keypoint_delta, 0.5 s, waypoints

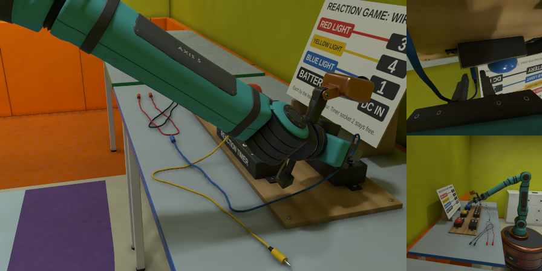R 288 342 737, 75 39 53, -57 0 82, 26. Camera 418, 0 39 92, 100 -1 0

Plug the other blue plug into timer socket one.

R396394516452515561428519537
